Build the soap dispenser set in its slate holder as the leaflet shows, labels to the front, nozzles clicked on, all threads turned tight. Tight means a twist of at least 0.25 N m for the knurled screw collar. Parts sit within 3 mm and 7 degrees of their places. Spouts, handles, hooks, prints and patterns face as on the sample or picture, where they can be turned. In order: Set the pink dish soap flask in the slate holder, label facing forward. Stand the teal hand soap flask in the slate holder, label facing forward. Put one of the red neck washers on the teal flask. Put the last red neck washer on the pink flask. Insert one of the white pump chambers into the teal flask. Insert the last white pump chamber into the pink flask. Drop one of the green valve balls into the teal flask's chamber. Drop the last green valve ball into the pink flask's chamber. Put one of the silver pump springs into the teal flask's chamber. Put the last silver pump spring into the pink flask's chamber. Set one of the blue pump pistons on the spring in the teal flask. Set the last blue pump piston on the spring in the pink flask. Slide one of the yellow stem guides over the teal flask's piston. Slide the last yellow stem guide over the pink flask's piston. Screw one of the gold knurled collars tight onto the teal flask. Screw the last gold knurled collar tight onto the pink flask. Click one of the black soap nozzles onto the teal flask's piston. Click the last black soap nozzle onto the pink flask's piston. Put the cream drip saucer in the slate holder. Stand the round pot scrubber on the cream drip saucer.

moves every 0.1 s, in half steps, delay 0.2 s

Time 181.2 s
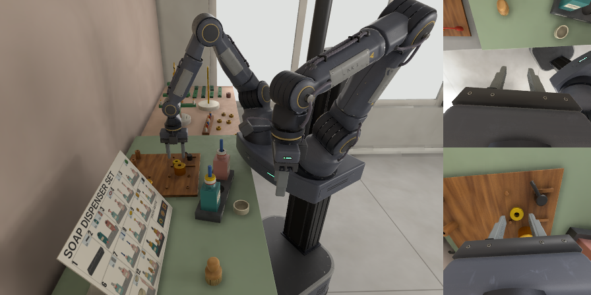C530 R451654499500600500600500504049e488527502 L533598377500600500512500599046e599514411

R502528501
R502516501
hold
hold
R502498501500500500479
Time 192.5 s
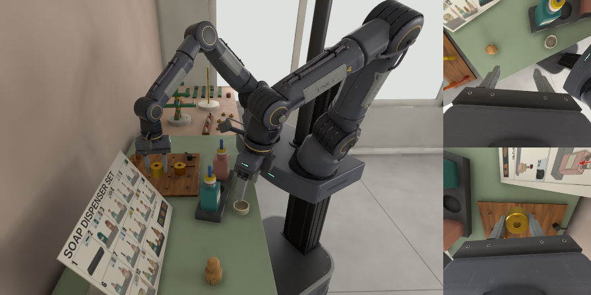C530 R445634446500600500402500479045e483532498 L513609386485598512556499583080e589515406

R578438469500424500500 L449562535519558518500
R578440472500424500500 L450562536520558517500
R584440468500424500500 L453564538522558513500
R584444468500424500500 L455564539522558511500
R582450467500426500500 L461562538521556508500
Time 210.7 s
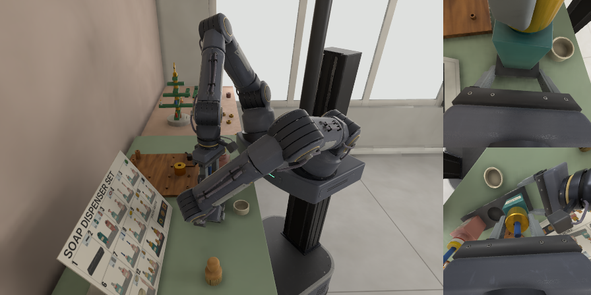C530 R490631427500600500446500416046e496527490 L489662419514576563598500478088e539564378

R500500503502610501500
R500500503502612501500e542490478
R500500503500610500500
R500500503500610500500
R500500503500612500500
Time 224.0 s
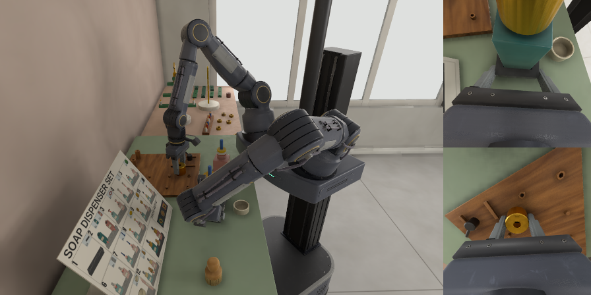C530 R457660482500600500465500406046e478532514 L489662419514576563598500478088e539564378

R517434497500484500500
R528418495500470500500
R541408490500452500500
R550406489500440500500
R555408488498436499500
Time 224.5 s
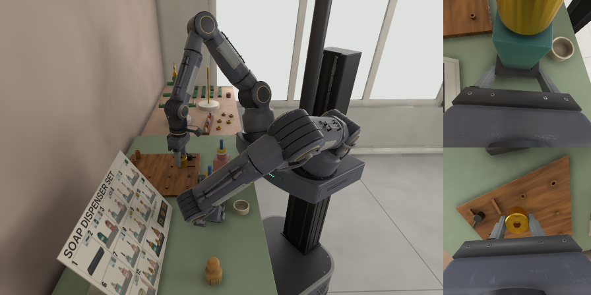C530 R460648481500600500476500403046e485526521 L489662419514576563598500478088e539564378

R558410487500434497500
R564412486501434498500
R566412483500434500500
R568418484500436500500
R570420484501434498500
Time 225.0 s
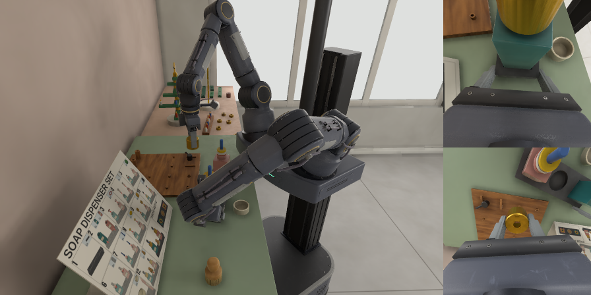C530 R472626478500600500527500404046e500517534 L489662419514576563598500478088e539564378

R576428483501434498500
R577442481498438499500
R569480482498452499500
R554518486501466498500
R532556493501482498500
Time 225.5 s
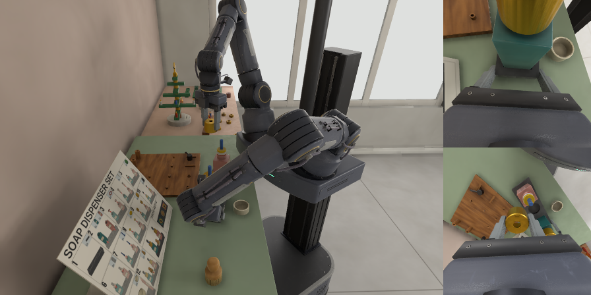C530 R492605473499600500579500439046e512514542 L489662419514576563598500478088e538564378

R517574497498492499500
R506568502
R502546501
R500522500
R502506501
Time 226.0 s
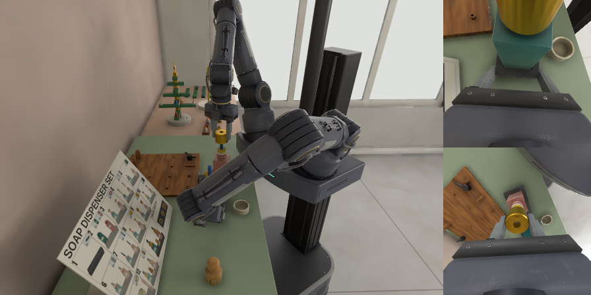C530 R500616471500600500588500453046e506515536 L489662419514576563598500478088e539564378

hold
hold
hold
R501502498
R501504498
R503508500
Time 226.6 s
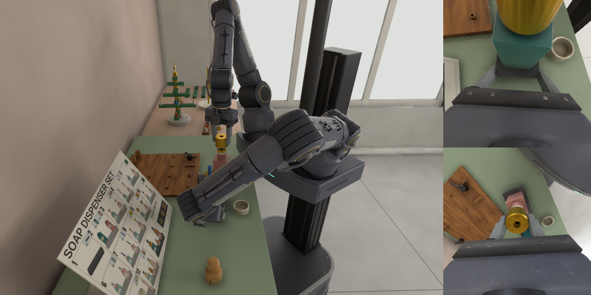C530 R500620471500600500588500453046e505515534 L489662419514576563598500478088e539564378

R502510501
R502510501
R502508501
R502508501
R502510501
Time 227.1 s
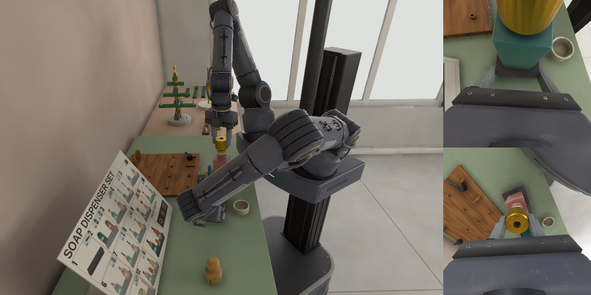C530 R500622470500600500588500453046e503515532 L489662419514576563598500478088e539564378

R502510501
R502510501
R502510501
R502510501
R502508501
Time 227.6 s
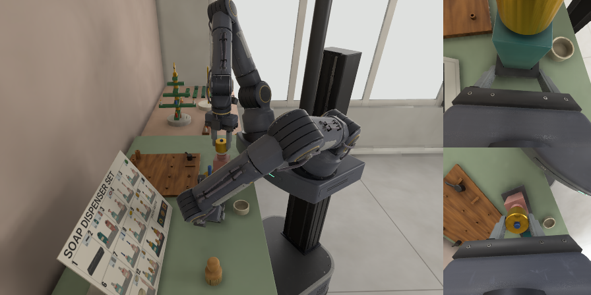C530 R500625470500600500588500453046e502516531 L489662419514576563598500478088e539564378

R502508501
R502510501
R502510501
R502510501
R502508501
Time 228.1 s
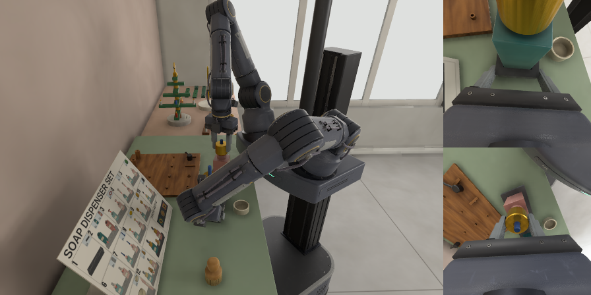C530 R500628470500600500588500453046e500517529 L489662419514576563598500478088e539564378

R500508503
R500508503
R502506501
R502498501
hold
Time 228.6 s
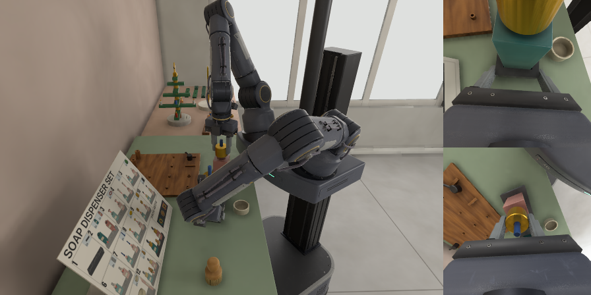C530 R500630470500600500588500453046e499517527 L489662419514576563598500478088e538564378

hold
hold
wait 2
R502498501500546500500
R502500501500590500500
R502500501500612500500
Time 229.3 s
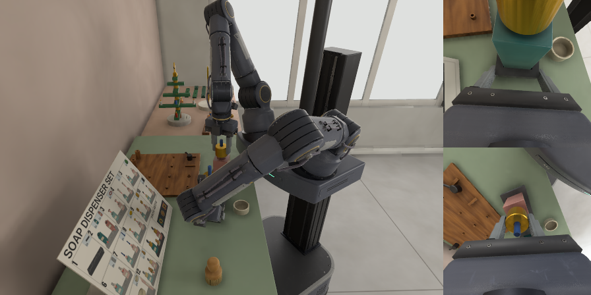C530 R500630470500600500588500453046e499517527 L489662419514576563598500478088e539564378

R503500500500616500500
R503500500500614500500
R502498501500616500500
R500498500500614500500
R500498500500614500500
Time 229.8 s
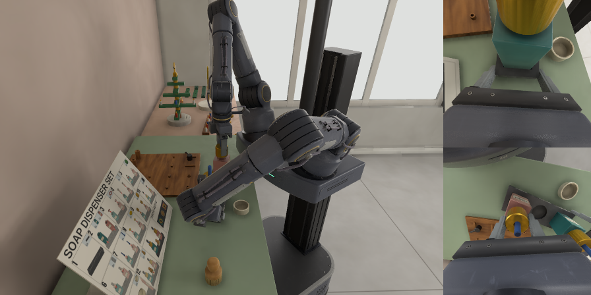C530 R500630470500600500516500401046e503515525 L489662419514576563598500478088e538564378

R503498500500616500500
R502500501500614500500
R500500500499614502500
R500498500499616502500
R500498500499616502500
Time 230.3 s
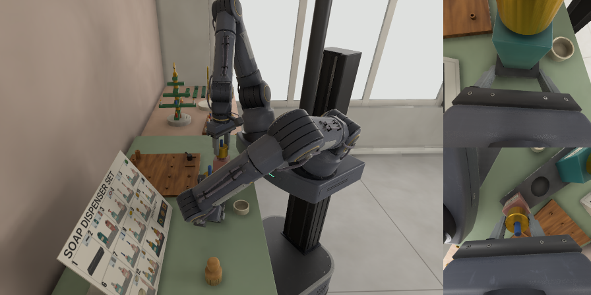C530 R500630470500600501424500435046e506514523 L489662419514576563598500478088e538564378

R500498500499616502500
R500498500499614502500e525494486
R500498500499614502500
R500498500499612502500
R499500502499616502500
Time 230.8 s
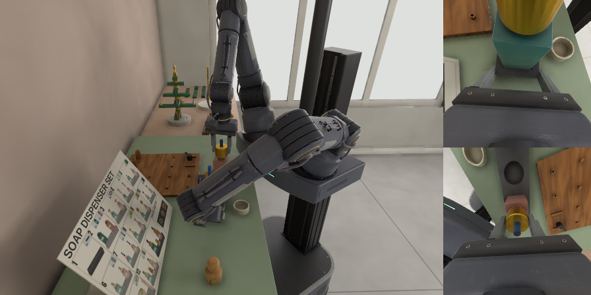C530 R500630470500600501403500523046e511512520 L489662419514576563598500478088e538564378

R500500503499614502500
R500500503500616503500
R500500503502616501500
R500498503502616501500
R500500503502616501500
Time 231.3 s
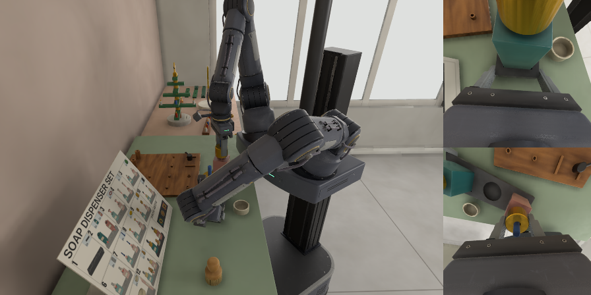C530 R500631470500600500478500598046e517511517 L489662419514576563598500478088e538564378

R502500501500614503500
R502500501500616503500
R502500501500614500500
R502500501500614500500
R502500501500606500510e544502470
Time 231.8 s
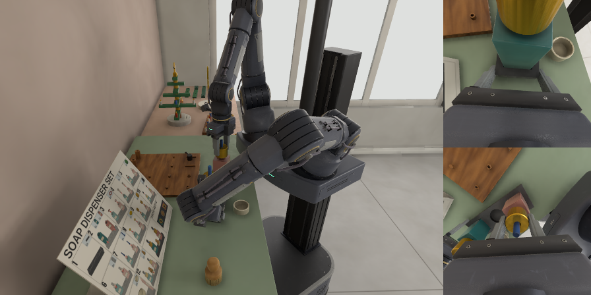C530 R500631470500600500572500569046e524510512 L489662419514576563598500478088e538564378

R502500501500568500507
R502500501500526500500
hold
hold
hold
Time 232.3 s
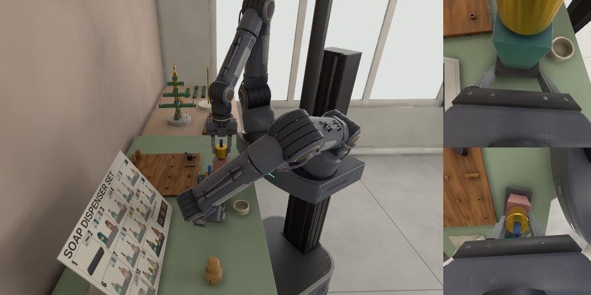C530 R500631470500600500600500504046e532511507 L489662419514576563598500478088e538564378

R503498502500492500500
R503498502500454500500
R502498504500412500500
R500500503500390500500
R502500501500386500500
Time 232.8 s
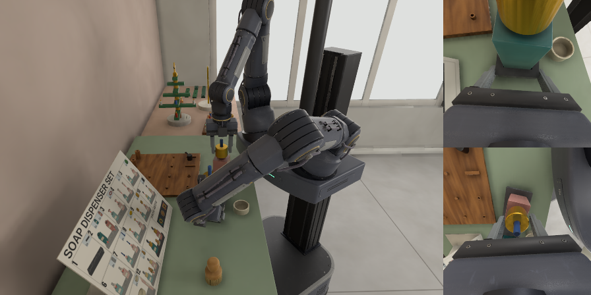C530 R500631470500600500599500516053e531510508 L489662419514576563598500478088e538564378

R502498501500384500500
R500498503500384500500
R500498503500384500500
R502500501500384500500
R502498501500386500500
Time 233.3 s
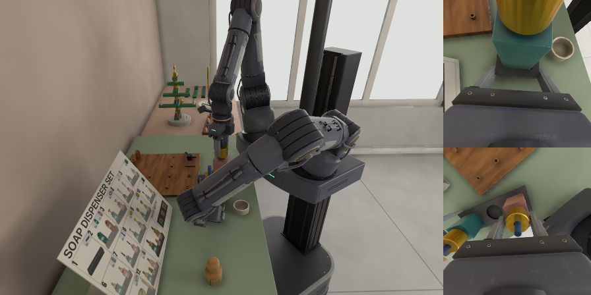C530 R500631470500600500538500592053e521510514 L489662419514576563598500478088e539564378

R502498501501384498500
R502498501501386498500
R502500501500384500500
R502500501498386499500
R502500501500384500500
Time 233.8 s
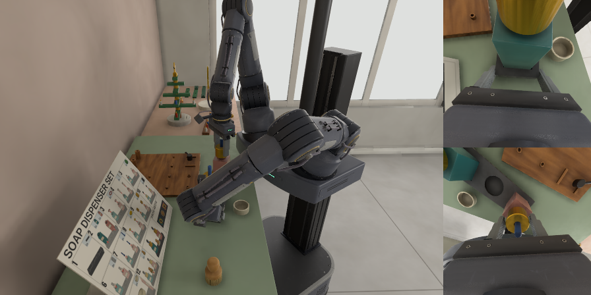C530 R500631470500600501440499580053e514512518 L489662419514576563598500478088e539564378

R502498501500386500500
R502498501500382500500
R500500503500386500500
R502500501500384500500
R502498501500386500500
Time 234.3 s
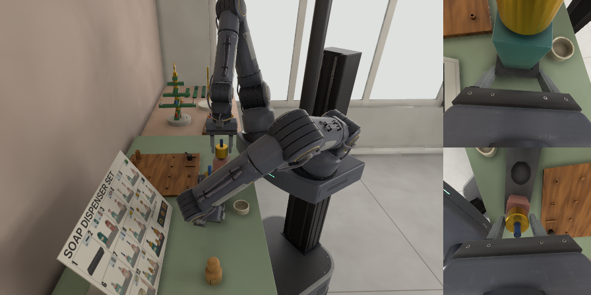C530 R500631470500600500401500490053e509513521 L489662419514576563598500478088e539564378

R502498501500384500500
R502500501500386500500
R502500501500386500500
R502500501500384500500
R502498501500384500500
